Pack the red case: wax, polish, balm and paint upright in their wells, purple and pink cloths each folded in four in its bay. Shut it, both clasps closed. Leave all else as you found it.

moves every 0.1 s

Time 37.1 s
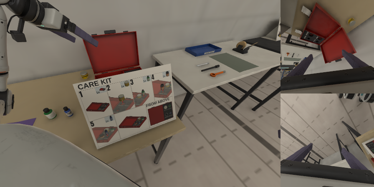C544 R617570265518594530414500551128e624533176 L448541384535567566412500548128e393558310 E531545

E631500
E608500
E576500
hold
hold
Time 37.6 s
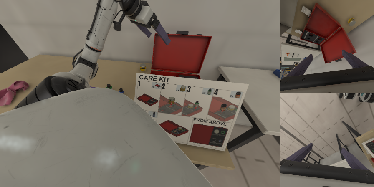C544 R620570207529594518447500585128e586533125 L524541390562567542444500583128e442558350 E559545

hold
hold
hold
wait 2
Le497496500
Le485489498
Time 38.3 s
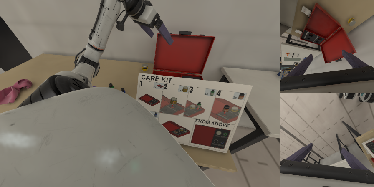C544 R620570205529594518448500586128e584533124 L526541390562567541445500583128e443557351 E559545

Le478482497
Le478482496
Le482483496
Le485485496
Le487487496
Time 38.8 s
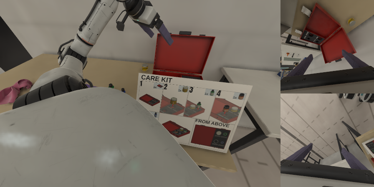C544 R620570205529594518448500586128e584533124 L526541390562567541445500583128e432548349 E559545

Le491490497
Le492491497
Le492491497
hold
Le495494498
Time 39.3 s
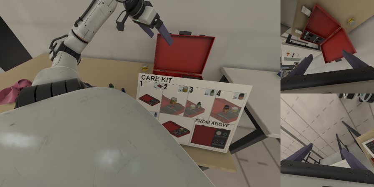C544 R620571205529594518448500586128e584533124 L526541390562567541445500583128e428543347 E559545

hold
Le495495498
hold
Le496495499
hold
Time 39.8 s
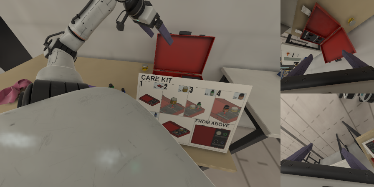C544 R620571205529594518448500586128e584532124 L526541390562567541445500583128e426540346 E559545

hold
hold
hold
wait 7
L503502492498503500460
L506505482495507500460
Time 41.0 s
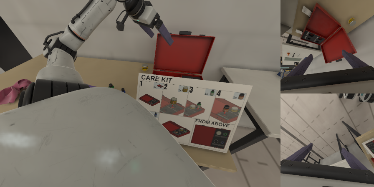C544 R620570205530594518448500586128e584533124 L527541389563567539446501584128e425540346 E559545

L510510469491513499460
L514514457488518499500
L516515449486521499460
L517515445484523498460
L516516443484524498472
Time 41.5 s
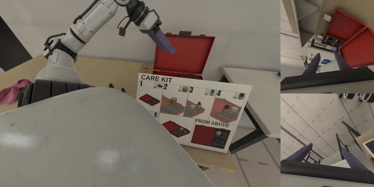C544 R620570205530594518448500586128e584533124 L534548365571570500478523595050e425541346 E559545

L515516444484523499500
L514514447485522499500
L512512452486520499500
L508509465489515499500
L505506478493509499500
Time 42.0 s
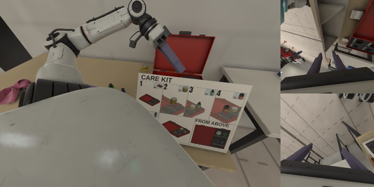C544 R620570205530594518448500586128e584533124 L541555340565564458512546588043e429535348 E559545

L502502489497504499500
hold
L500500500
hold
hold
L502502499
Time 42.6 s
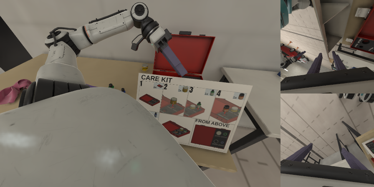C544 R620570205530594518448500586128e584533124 L542556335563561452517549585043e430535348 E559545

L504505497
L508509493
L512512491
L514513489
L515514488
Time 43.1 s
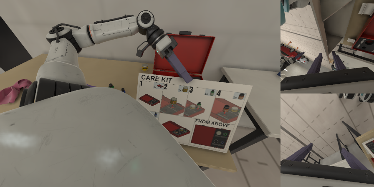C544 R620570205530594518448500586128e584533124 L548562331563561452517549585043e432532349 E559545

L514514489
L512512491
L509509493e507498503
L506506496
L502503498
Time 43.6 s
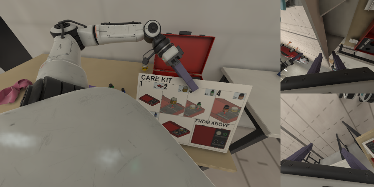C544 R620570205530594518448500586128e584533124 L553567327563561452517549585043e436529351 E559545

hold
hold
L500500500500500500460
L500500500500500500460
L500500500500500500460
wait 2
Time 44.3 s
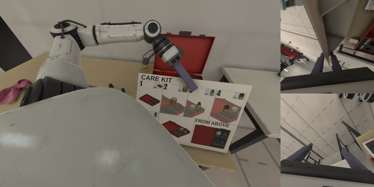C544 R620570205529594518448500586128e584533124 L553567327563561452517549585016e436529351 E559545

L500500500500500500473
hold
hold
hold
L500499500
L500497500
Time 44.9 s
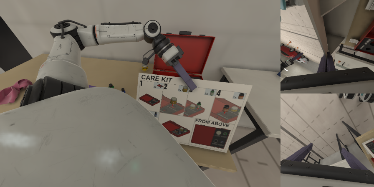C544 R620570205530594518448500586128e584533124 L553567327563561452517550585003e436529351 E559545

L500491500
L500483500
L500477500
L500473500
L500472500
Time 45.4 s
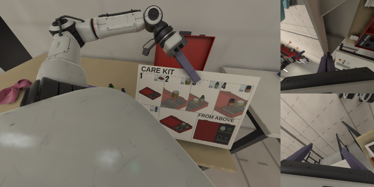C544 R620570205530594518448500586128e584533124 L553556327562562452517549586003e437526351 E559545

L500474500
L500481500
L500488499
L500494500
L500498500499500500500
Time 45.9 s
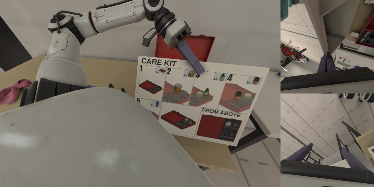C544 R620570205530594518448500586128e584533124 L553549327563561452517549585003e438524351 E559545

hold
hold
L500499500
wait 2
L497498503499496500500
L495496507499491500500
L490493512499484500500
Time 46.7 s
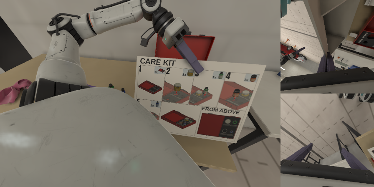C544 R620570205529594518448500586128e584533124 L552548328566561456511550586003e435526350 E559545

L486490517499479500500
L482489521499477500500
L479491525499475500500
L475493530499474500500
L471494534499474500500
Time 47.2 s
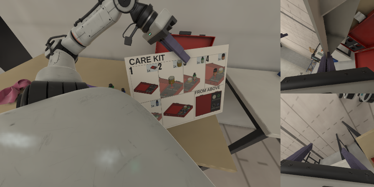C544 R620570205529594518448500586128e584533124 L543544339578562487475549584003e425543346 E559545

L467496536499475500500e488526489
L465498538499477500500
L463500539498478500500
L463500539499478500500
L462500538500479500500
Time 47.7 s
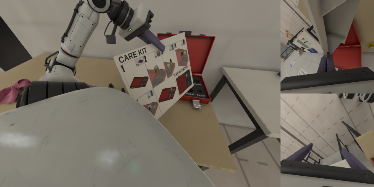C544 R620570205529594518448500586128e584532124 L522542363574562527437549560003e421556340 E559545

L462499537499480500500e494513491
L462500537499480500500e493510491
L461500537500480500500e494509492
L461499537500481500500e496508494
L461499536499482500500e497506496
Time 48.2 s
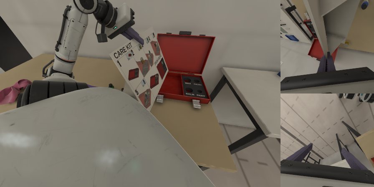C544 R620571205529594518448500586128e584533124 L502543382560562551420549535003e418562336 E559545

L460500535499482500500e495504495
L459500535500481499500
L459499534500482499500
L459499533500482500500
L459499533500482500500
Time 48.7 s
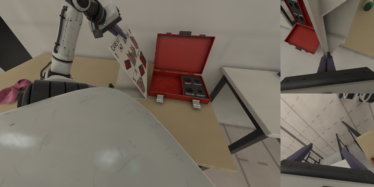C544 R620570205530594518448500586128e584533124 L479543401539562568413549505003e417563334 E559545

L459499532500482500500
L458499531500482500500e497495500
L457498531500482499500e497494500
L457498530500482499500e499494502
L457498529500481500500e500492504
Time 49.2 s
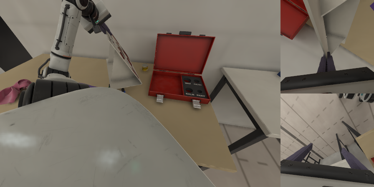C544 R620570205530594518448500586128e584533124 L453543421510562578418549471003e416561334 E559545

L457498528501481500500e500492504
L456499527501481500500e501491504
L456503525500481500500e501491504
L457508523500482500500
L460515520501483500500
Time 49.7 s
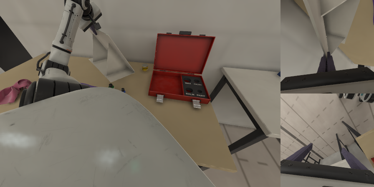C544 R620570205529594518448500586128e584533124 L427545435480562576434548443003e416556337 E559545

L462523517501483500500
L465529514500485499500
L470531512500487499500
L478529508500490500500
L486524505500494500500e497503496
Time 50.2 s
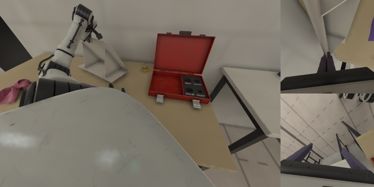C544 R620570205530594518448500586128e584533124 L409561443459562567452549427003e416557336 E559545

L494517503e496503495
L500512500500499499500e498504496
L502507500e499503497
L501504500
hold
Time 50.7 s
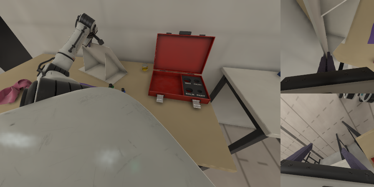C544 R620570205530594518448500586128e584533124 L407567444458561567455549426003e415559334 E559545

hold
hold
R507503497500503499500 L500502500500500500533
R517507494500507498500
R529513489500511496500
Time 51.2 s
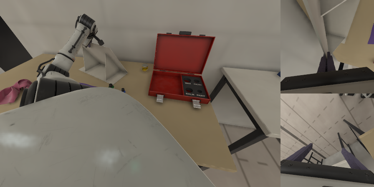C544 R625573203533593516455501589128e584533124 L407567444458561567455550426003e415559334 E559545

R540518485501516494500
R547520482501519494500
R550521480501519493500
R550522479501520493500
R550522479501520493500 L501499499
